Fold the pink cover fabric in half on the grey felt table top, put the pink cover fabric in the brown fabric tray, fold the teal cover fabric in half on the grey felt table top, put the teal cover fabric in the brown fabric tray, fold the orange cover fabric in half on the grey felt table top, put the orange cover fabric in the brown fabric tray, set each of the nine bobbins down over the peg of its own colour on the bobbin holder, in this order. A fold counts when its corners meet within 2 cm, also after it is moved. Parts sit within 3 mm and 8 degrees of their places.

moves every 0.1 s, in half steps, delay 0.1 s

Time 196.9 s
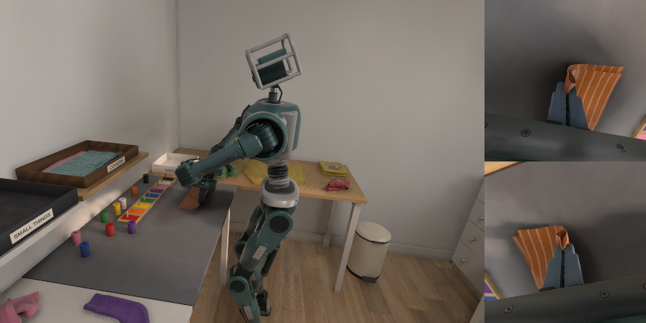C521 R468676612481598502597519487002e511595672 L460676562481598503403480512002e459606488

R528528498497500474500 L529528496497500474500
R521522499497500479500 L521522497498500477500
R514514498499500484500 L514514498499500484500
R507506499 L509506500500500491500
R503502499499500497500
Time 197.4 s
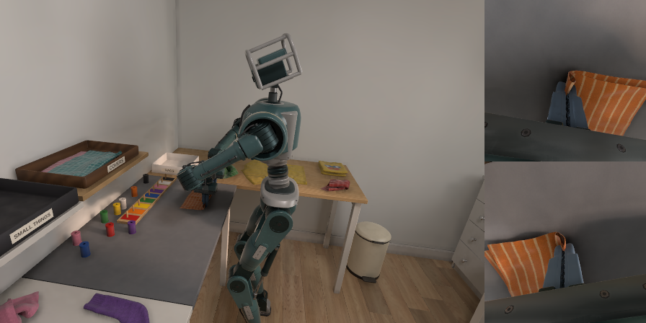C521 R474682611499600500599501487002e509597670 L466682561500600500401500512002e461609488

hold
hold
R502500501500500500512 L500498500499500502510
R503498499500500500525 L500498500499500502522
L502496501
R498496499500500500524 L502496501500500500520
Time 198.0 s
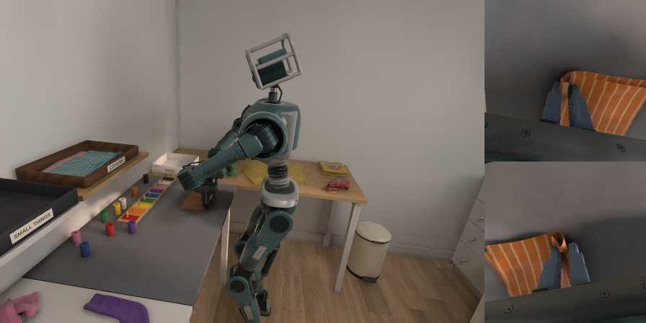C521 R474682611500600500599500487016e509597670 L466682561500600500401500512015e461609488

R498496499 L500496500
R500496500500500500520 L500496500500500500514
R502496501 L502496501
R503496499500500500519 L502498501500500500513
R503496499 L502498501
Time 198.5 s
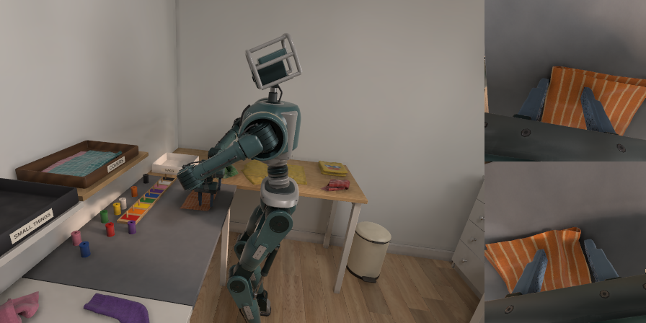C521 R474681611500600500599500487054e509597670 L467681561500600500401500512047e461609488

R502498501500500500518 L502498501500500500513
R502498501 L501496503
R503498499500500500518 L501496503500500500513
L502498501
hold
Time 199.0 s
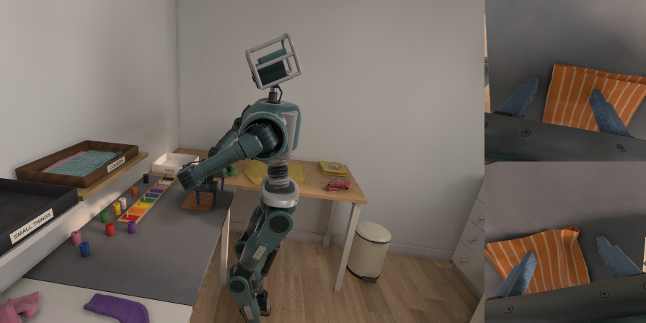C521 R475680611500600500599500487090e509597671 L467680562500600500401500512077e461609489

hold
L500502500
R500508500 L500508500
R500514500 L501514503
R500518500 L501518503
R500516500 L500516500
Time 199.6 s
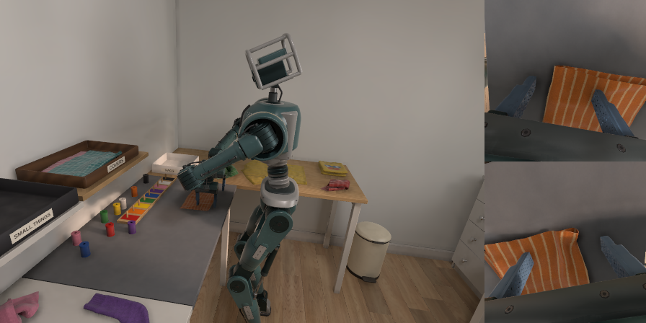C521 R475682611500600500599500487095e509597670 L467681562500600500401500512079e461609489

R498512499 L499512497
R495506497e490498498
R492502498 L500502496
R490500498 L500502496
R490500498 L500502496
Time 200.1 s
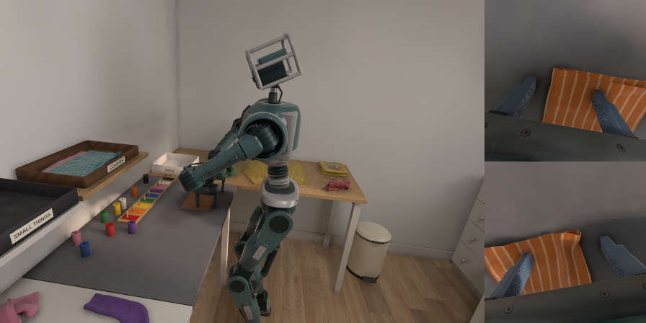C521 R474684610500600500599500487095e507598669 L467684561500600500401500512079e462611489

R490500498 L500502496
R490500498 L500502496
R493500497 L500502496
R495500497
hold
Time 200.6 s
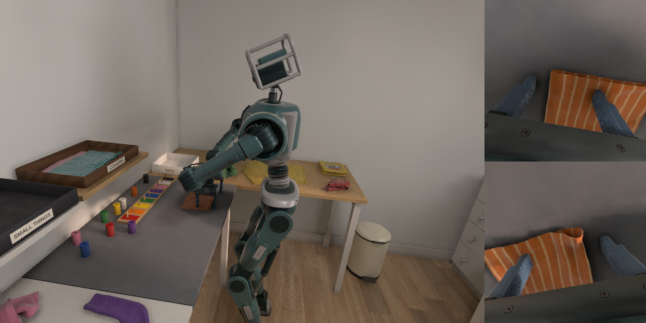C521 R471684610500600500599500487095e506598668 L467684561499600500401499512079e462611488

hold
hold
R500490500 L501494498
R502480501500500500497 L501488498e494488499
R502474501 L500480500
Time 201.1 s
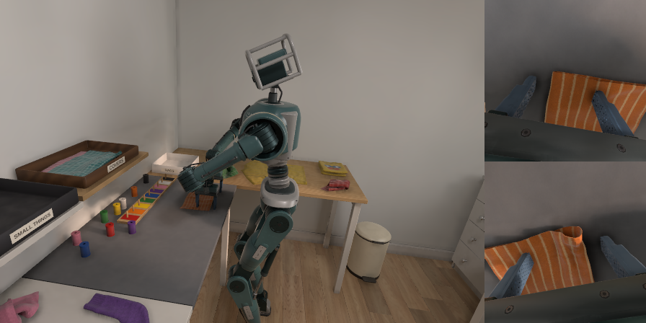C521 R471683610500600500599500487095e506598668 L467683560499600500401499512079e462610488

R500472500500500500492 L502476501500500500495
R502472501 L500476500
R504476500500500500488 L502478501500500500491
R505480498 L504480500
R508484497500500500485 L507482499500500500491
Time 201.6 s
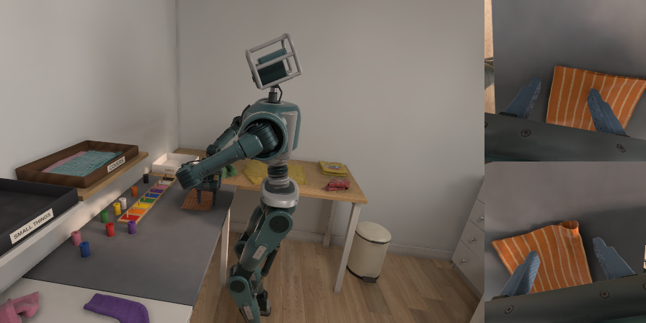C521 R472676609500600500599500487073e507595670 L468677560499600500401499512065e460607487

R513488500 L509484500
R516488499500500500488 L512484499501500498493
R516490499 L512486499
R514492498 L512488499
hold
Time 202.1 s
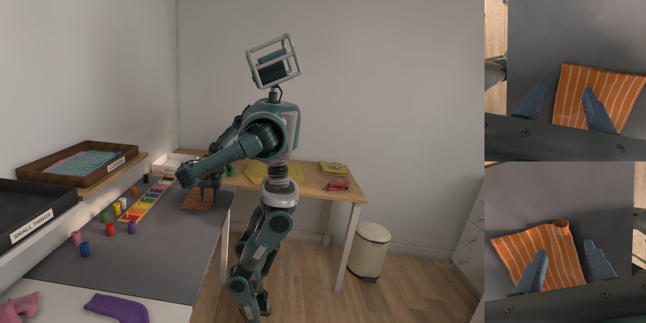C521 R475673609499600500599501487052e508594672 L470673560500600501401500512050e460606486

hold
L500500500
hold
R501502498
R503512499 L504510502
R505522498500500500496 L505522504500500500497
R507530499 L505530504
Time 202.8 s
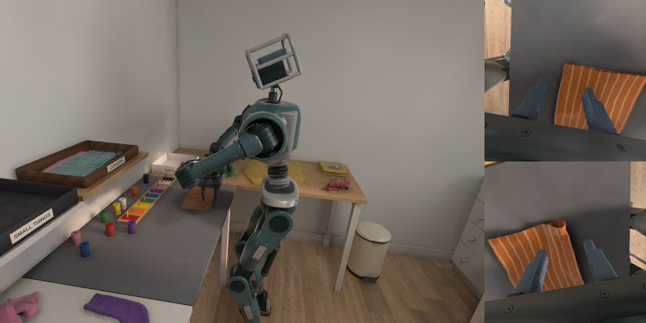C521 R476673609500600500599500487052e509594672 L471673560500600501401500512050e460606487

R505534498 L503532504
R504532497 L504530502
R503526499 L502526501
R502520501 L502520501
R500516500 L502516501
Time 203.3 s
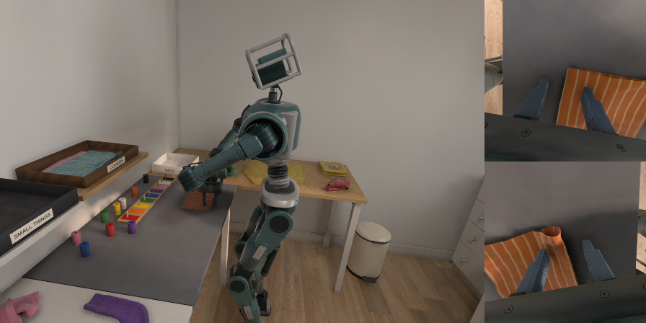C521 R478681608500600500599500487048e509598670 L472681561500600500401500512047e462610488

R498514499 L500514500
R498512499500500500493 L498512499500500500494
R498506499 L496506500
R496504500501500498489 L493504501500500500489
R495504502 L496504500
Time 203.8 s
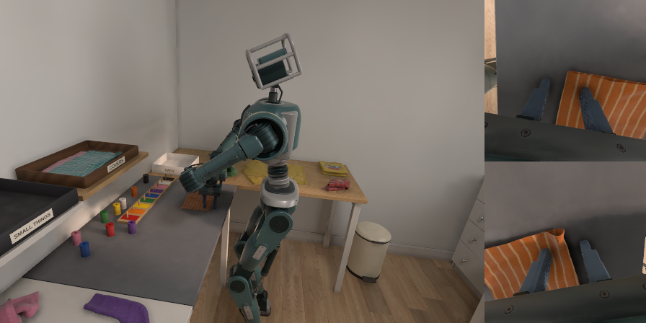C521 R477684608499600500599501487041e508599669 L472684561500600501401500512041e463611488

R495504502498500499495 L496504500498500499495
R490504502 L493504501
R493504501501500498496 L494504499501500498495
R490504502 L491504500
R492504503500500500493 L494504499500500500495
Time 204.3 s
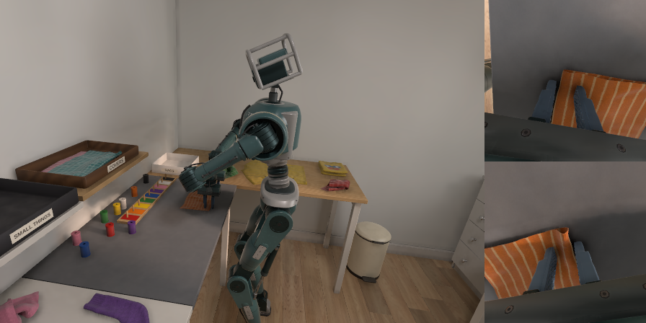C521 R475684609500600500599500487026e508599669 L470684561500600500401500512025e462611489

R490504502 L491504500
R495504502498500499496 L493504501498500499494
R492504503 L491504500
R493504501500500500495 L491504500500500500495
R492504503 L491504500
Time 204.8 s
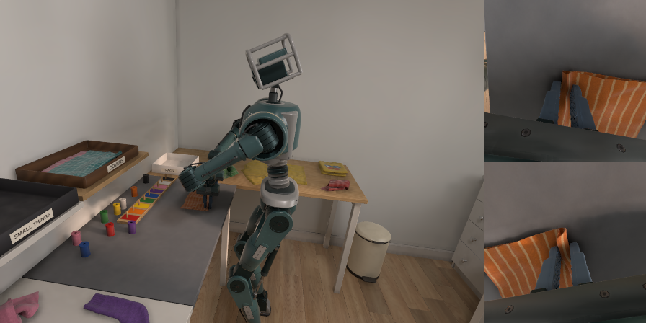C521 R474684609500600500599500488015e507599669 L469684561500600500401500513015e462611489

R492504503500500500496 L489504499500498500496
R489504504 L489504499
R488504503 L492504498500500500495
R489504504 L490504498
R489504504
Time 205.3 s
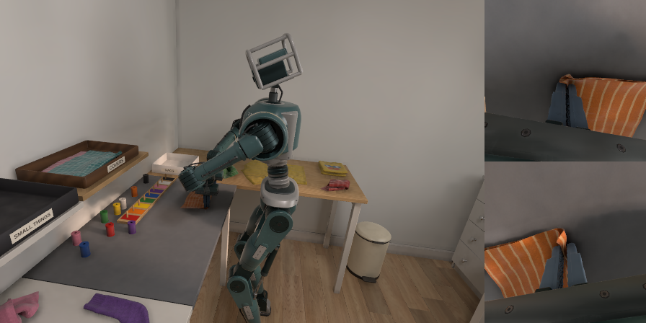C521 R473684609500600500599500488008e506599668 L468684562500600500401500512002e462610489

R491502505 L493504497
L495502497
hold
hold
hold
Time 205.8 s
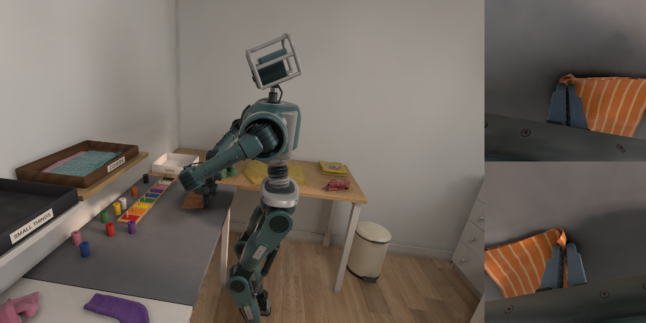C521 R472684609500600499599500488007e506599668 L467684562500600501401500512002e462610489

hold
R496490505 L495490497
R493478506 L490478498
R492468503502500501495 L489470499
R493466501 L491468500
R491464500 L490466502e487478500
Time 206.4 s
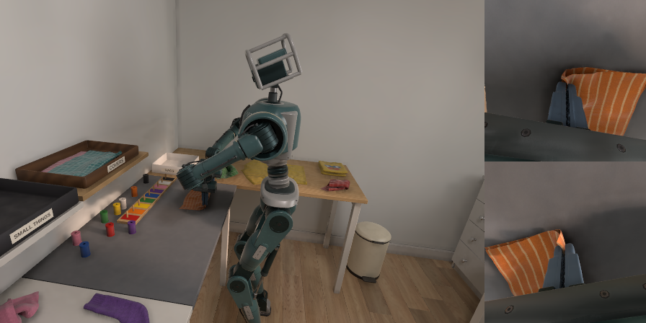C521 R470679609499600500599501488002e506597669 L465679562500600500401500512002e461608489

R491464500 L488464501
R491464500 L489462499
R489460499e491478505 L489460499
R486454498 L485454499499500502500
R484448497500500504500 L481448498500500504500
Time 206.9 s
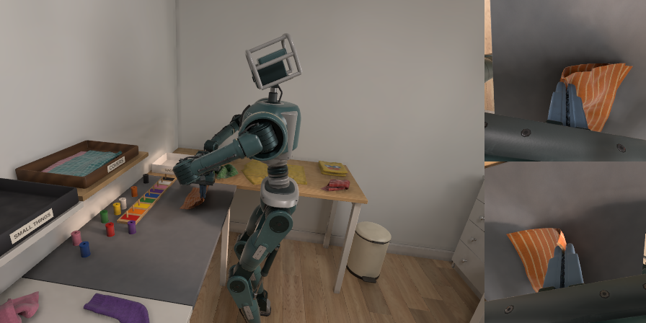C521 R468669609499600500599501488002e505593670 L462668562500600500401500512002e458603488

R482444496501500507500 L480446495501500507500
R480444495502500510500 L480446495500500509500
R479444492501500512500 L477446493501500512500
R479446492500500513500 L476446491502500514500
R477446492501500516500 L476446491501500516500
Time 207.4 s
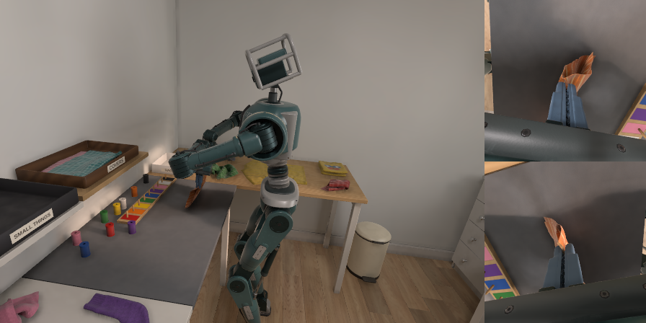C521 R462654608491600501599509488002e503588671 L456654560491600501401491512002e454596486

R477450492503500517500 L477450492501500516500
R480460491502500514500 L482460491500500513500
R487474494500500509500 L487474494500500509500
R493486497 L493488497
L498496499
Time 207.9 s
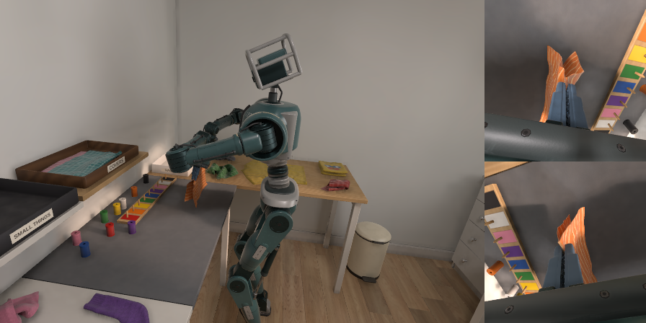C521 R458643606479598502597521488002e502584671 L452643558480598502403480512002e452589483

hold
L500500500502500501500
hold
hold
hold
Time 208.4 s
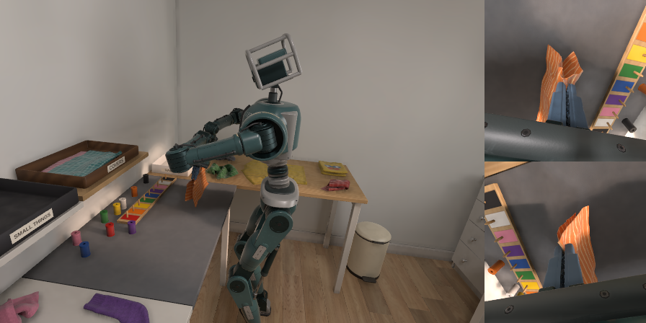C521 R457643606479598502597521488002e502584671 L452643558479598503403479512002e452589482

hold
hold
hold
hold
hold
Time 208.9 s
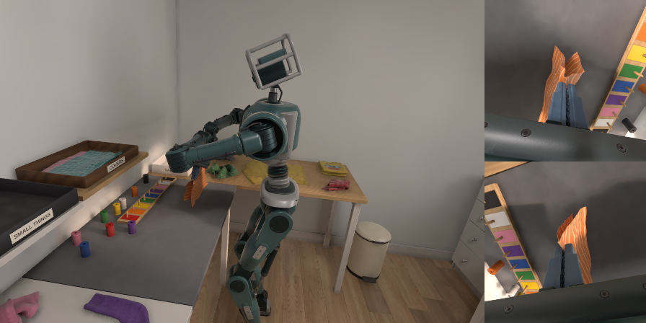C521 R457643606480598502597521488002e502584671 L452643558480598503403479512002e452589482

hold
hold
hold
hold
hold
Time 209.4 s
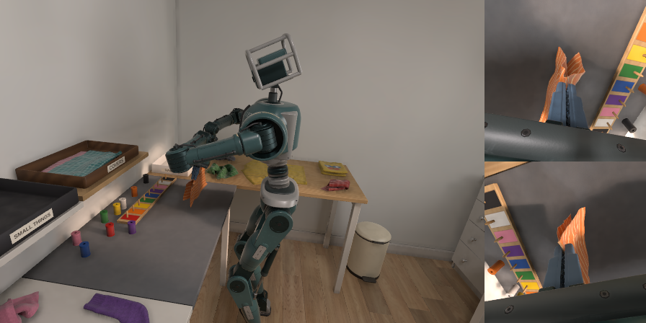C521 R457643606480598502597521488002e502584671 L452643558480598503403479512002e452589482

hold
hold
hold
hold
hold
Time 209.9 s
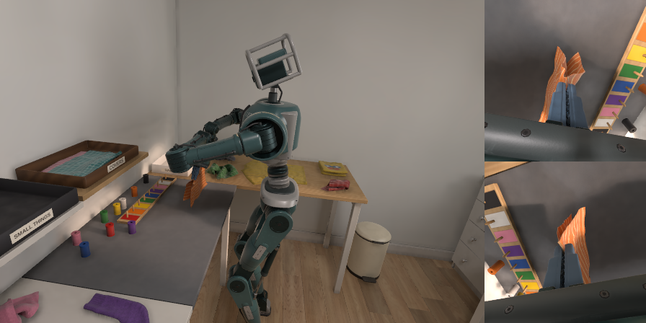C521 R457643606480598502597521488002e502584671 L452643558480598503403479512002e452589482

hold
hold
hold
R495488497501500503500 L493490497500500504500
R488474492501500507500 L486476491501500507500
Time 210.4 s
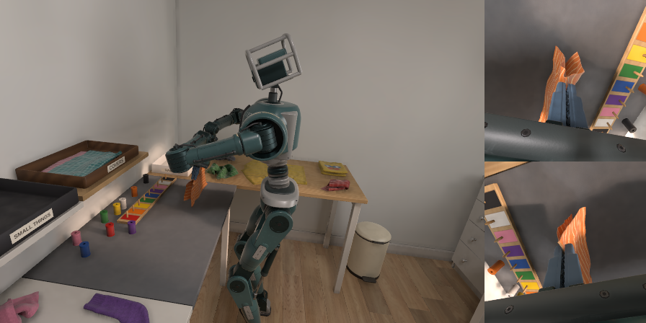C521 R457643606479598502597521488002e502584671 L452642558479598503403479512002e452589482

R479456483503500512500 L479456483501500512500e494468484
R471440477503500517500 L473440478501500516500e493458477
R466426473502500519500 L466428473500500518500
R465418470502500519500e461468479 L463420471502500519500
R464414468501500521500 L464416469501500521500
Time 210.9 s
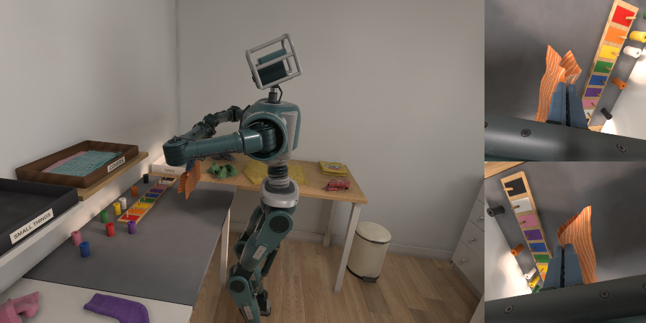C521 R450628600466594504593534488002e496581669 L444627553466594504407466512002e451581477

R465416466501500521500 L464416468501500521500
R467414467503500521500 L465414466503500521500
R470414466504500520500 L467414467503500521500
R472414465502500519500 L470414466502500519500
R475414464502500519500 L472414465502500519500
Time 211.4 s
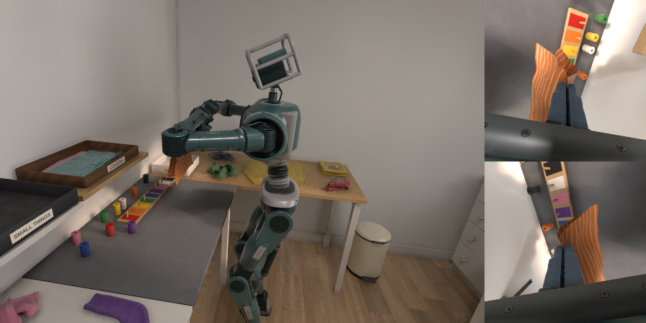C521 R441604591449586507585551490002e485571661 L435604544449586507415449511002e452568468

R477414465502500519500 L475414464502500519500
R478412463502500519500e475436464 L475414464502498519500e518456467
R478414463502500519500e483422465 L475416464500498518500
R478414463502500519500e489420466 L475414464501500516500
R478414463501500516500e495422464 L475412464503500517500
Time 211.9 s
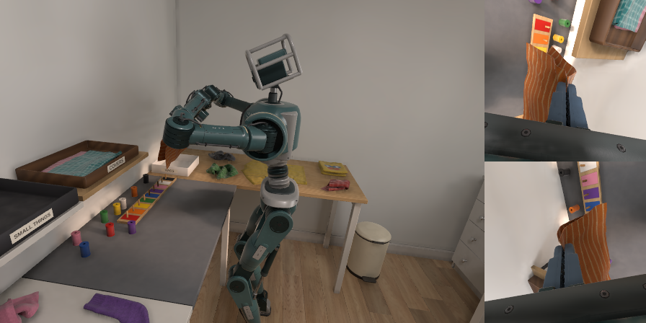C521 R435581581435576508575565491002e477556651 L429581534435576508425435509002e457557458

R478412463501500516500e496434463 L475412464503500517500
R479414466501500516500e494452462 L477414465501500516500
R479416466501500516500e495456460 L476416467501500516500
R481424469502500514500e503452466 L479426470502500514500
R485438475501500512500e512448475 L483438474501500512500
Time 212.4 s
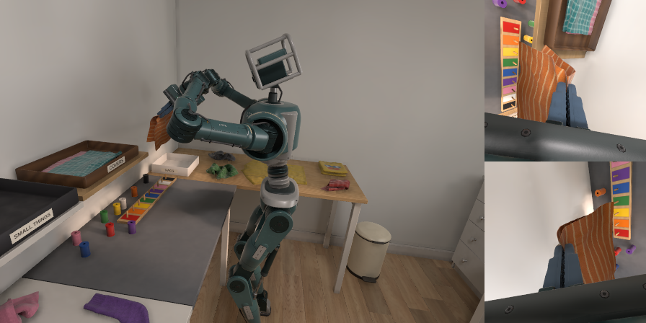C521 R428558572425566509565575492002e475540640 L422557524425565510435424508002e463550450

R490458484500500509500e511462485 L490458484501500507500
R495476491e506480492 L493476492500500504500
R497490496 L495490496
hold
hold
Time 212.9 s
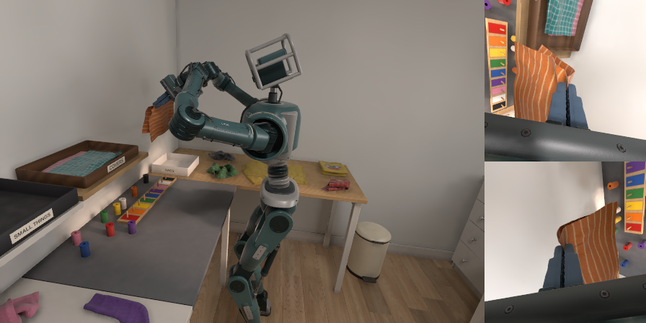C521 R427549568422562510561579492002e477531636 L420549521422562510439421508002e466547448

hold
hold
hold
hold
B500503500
B500507500
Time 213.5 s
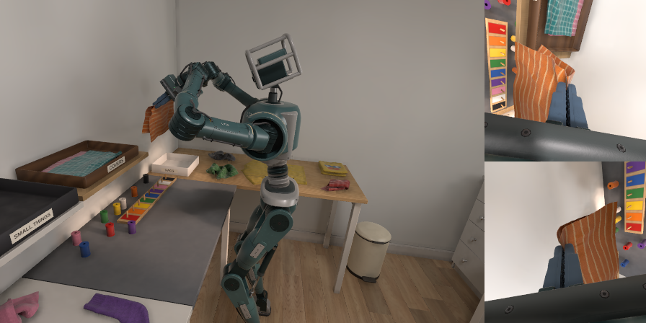C521 R427549568422562510561579492002e477531636 L420549521422562510439421508002e466547448

B500512500
B500516500
B500520499
B500524499
B500528499
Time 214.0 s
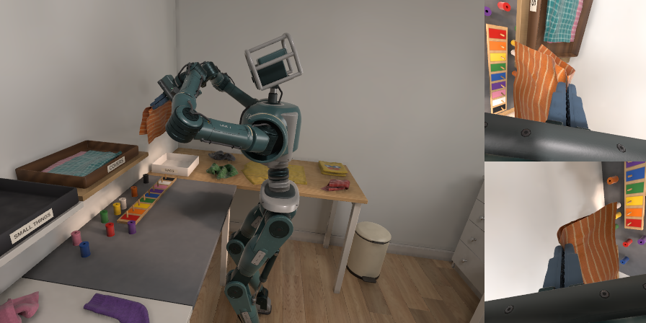C521 R426549562422562510561579492002e477531629 L419549514422562510439421508002e465547441

B500531499
B500533499
B500535499
B500536499
B500537499
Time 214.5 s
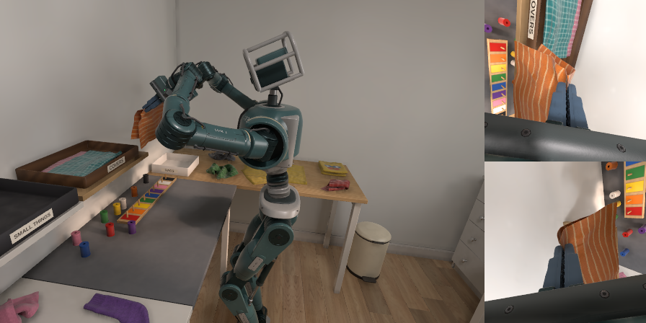C521 R424549545422562510561579492002e475531612 L417549498422562510439421508002e462547424

B500538499
B500538499
B500536499
B500535499
B500533499
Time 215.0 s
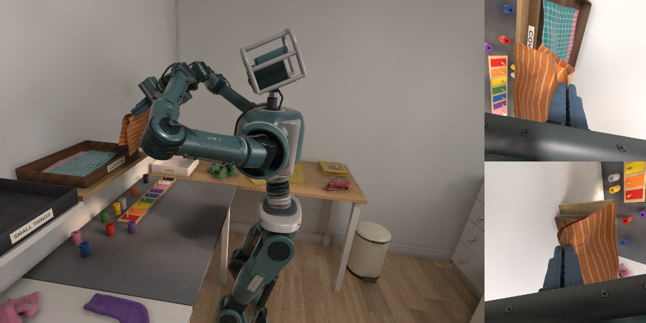C521 R421549525422562510561579492002e473531592 L415549478422562511439421508002e459547405

B500530499
B500527500
B499524500
B499520499
B500516499
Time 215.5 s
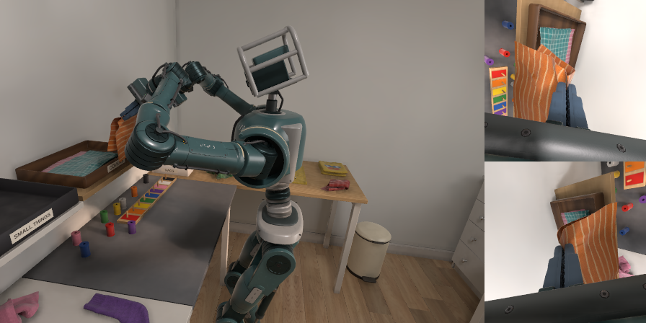C521 R419549510422562511561579491002e471531577 L413549463422562511439421509002e457547389

B501512500
B500507500
hold
hold
hold
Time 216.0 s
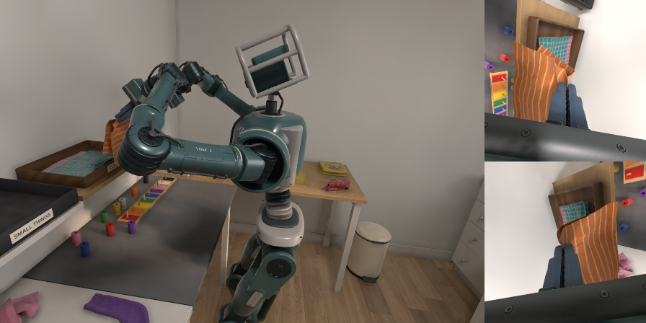C521 R419549504422562511561579491002e470531571 L412549457422562511439421509002e456547384

hold
hold
R500500500
hold
hold
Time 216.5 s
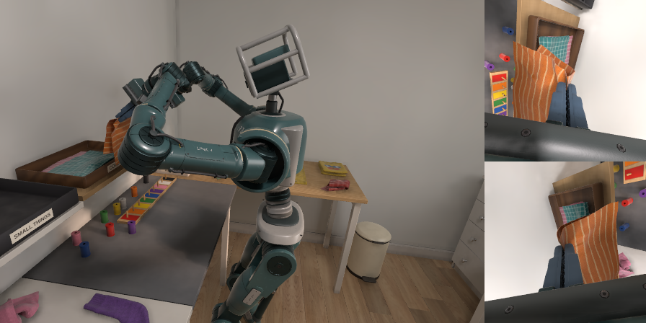C521 R419549505422562511561579491002e471531571 L412549457422562511439421509002e457547384

hold
hold
hold
hold
hold
R491500500 L491500500
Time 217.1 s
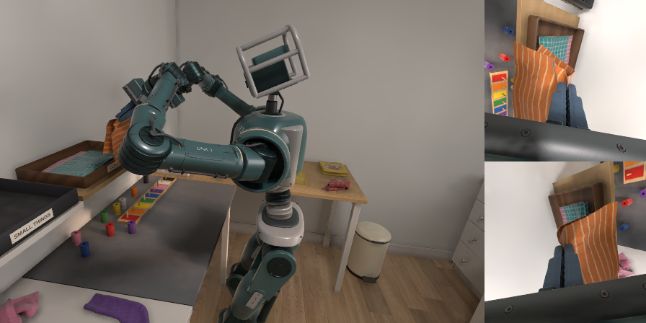C521 R419549505422562511561579491002e471531571 L412549457422562511439421509002e457547384

R479498501 L479500501
R466500502501500503500 L465500503501500503500
R454500503 L454498503
R444498502500498504500 L444498502500498504500
R435498502 L436498505
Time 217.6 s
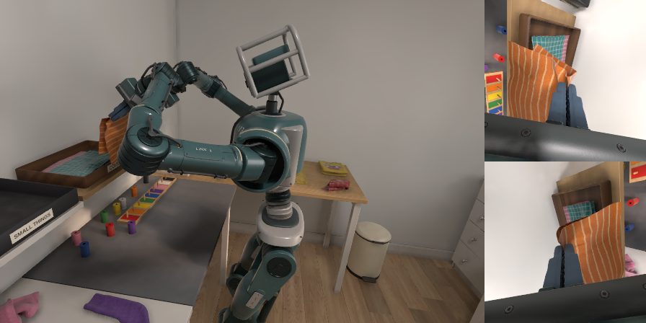C521 R412549505422561511560579491002e469533571 L405549458422561511439421508002e455548385

R432498503500498504500 L433498506500500504500
R432498503 L431498505
R434498504500500504500 L433498506500500504500
R433498506 L433498506
R433500506500500504500e492504480 L435500507503500504500
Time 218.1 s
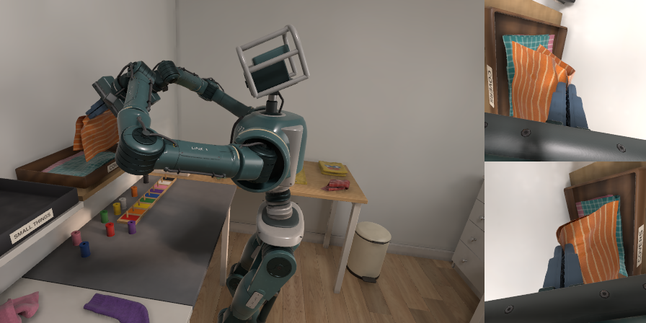C521 R394549506420559510558581492002e466536567 L387548459420559510442419508002e452550390

R436500505 L436500505502498505500e491498520
R440498505500500504500 L440500505
R443500504 L442498506500500504500
R443504504501500503500 L442504506
R440506505501500503500 L442506506501500503500
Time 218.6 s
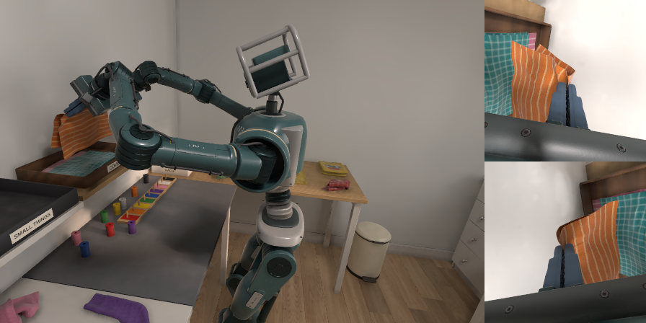C521 R377549508418557510556582492002e463538561 L370548461418557510444418507002e448550397

R442508506500498504500 L442506506501500503500
R444508507 L444508507500500504500
R448512506501500503500 L448510506
R452512504 L453512506
R461512504 L461512504
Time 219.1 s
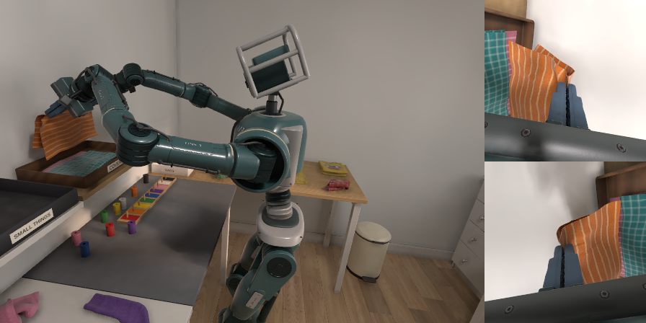C521 R361551510417555510555583493002e460542552 L354551462417555510446416507002e445551405

R470512503 L470512503
R477514502 L477514502
R479516501 L481516502
R483518503 L483518503
R486522502501500498500 L485520504501500498500
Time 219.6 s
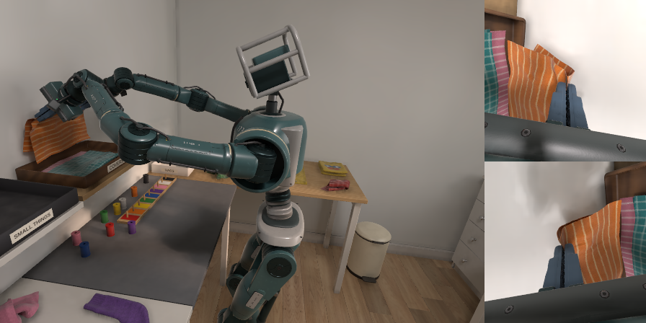C521 R353555510417555510554584493002e458545545 L346555463417555510446416507002e443553411

R491524500499500497500 L491524500
R498524499499500497500 L498524499500500496500
R507522499500500496500 L507522499498500495500
R513520500499500493500 L513520500499500493500
R518520500497500492500 L520520496499500493500
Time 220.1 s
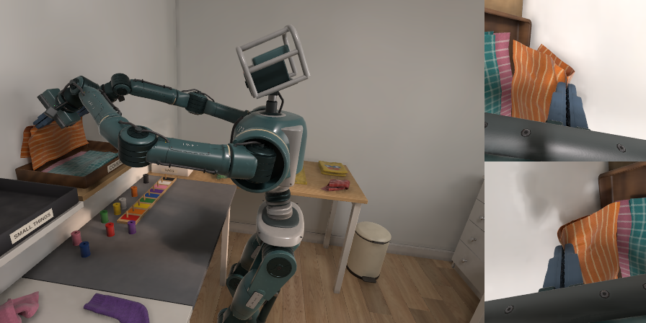C521 R351561510418557510557582493002e457548544 L344561463419557510443418507002e442555412

R521518497499500493500 L521518497499500493500
R524516496499500493500e503494517 L523518498499500493500e502498481
R523514498499500493500 L523516498499500493500
R523512498499500493500 L524514496499500493500
R526514497499500493500 L526516497500500491500
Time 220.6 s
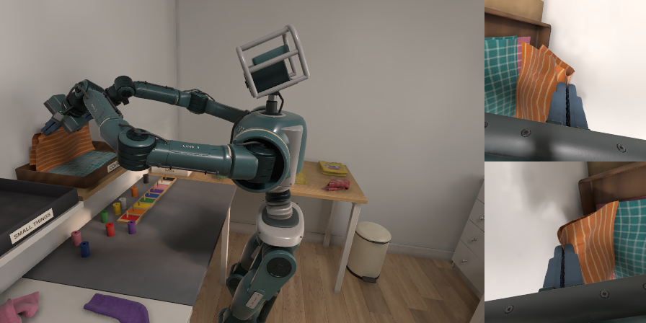C521 R357566510423563510562578492002e458548549 L350565463422562509438422508002e443556408

R526518497500500491500 L526516497500500491500
R526520497499500488500 L526518497498500490500
R526522497499500488500 L527522495499500488500
R528524498499500488500 L529524496500500487500
R529526496498500486500 L529526496498500486500
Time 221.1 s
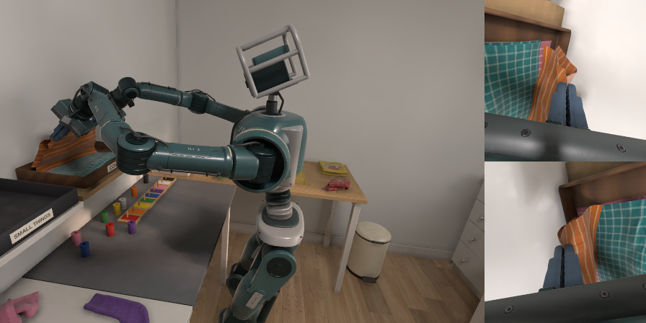C521 R364571509428569509569572491002e458549553 L357570462428569509431428509002e444557404

R529528496497500483500 L528528498497500483500
R528530498499500484500 L528530498497500483500
R528530498499500484500 L528530498499500484500
R526530497497500483500 L527530495499500484500
R526528497497500483500 L527528495497500483500
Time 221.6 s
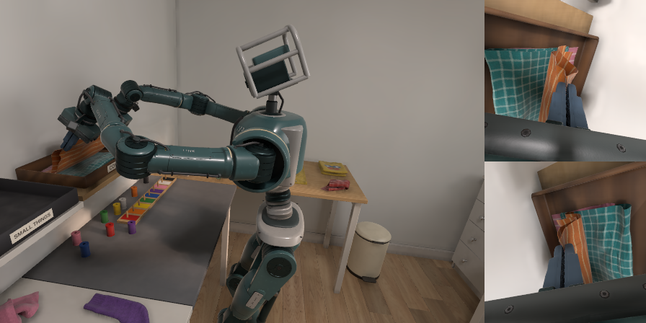C521 R372578508439579508578562490002e458551555 L365578461439579508422439510002e444559403

R526528497500500482500 L526528497497500483500
R526528497500500482500 L526526497497500483500
R527526495499500484500 L526524497499500484500
R524524496498500486500 L524524496499500484500
R523522498498500486500 L524524496498500486500
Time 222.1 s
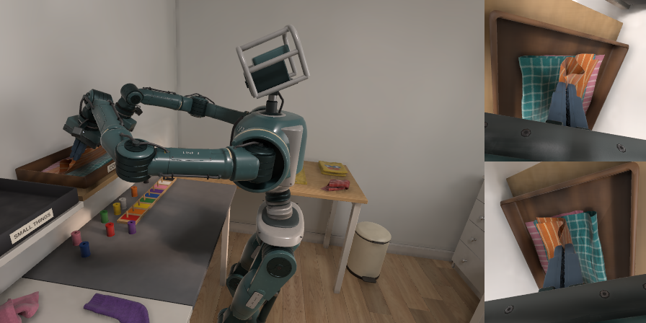C521 R379586507452587506587549489002e457553555 L372585460452587506413451511002e444561402

R523522498498500486500 L523522498498500486500
R523518498498500486500 L523518498498500486500
R521516497498500486500e502496501 L521514497498500486500
R517514497499500488500e502500501 L519512498499500488500
R514510498498500490500e500504500 L514512498500500491500
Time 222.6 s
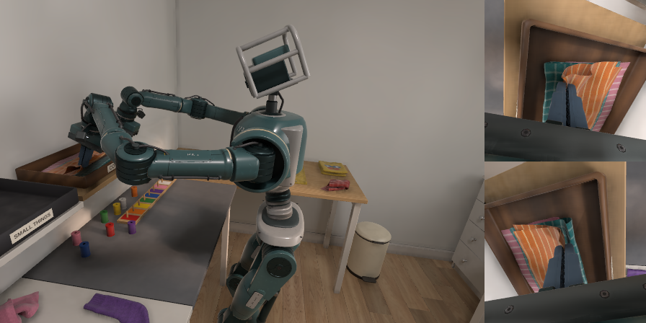C521 R385591506464593505592536488002e457555556 L378591459464593504408464512002e444562402

R512508497499500493500 L512508499499500493500
R509504500500500496500 L508506497498500495500
L504502500499500497500
hold
L500500500
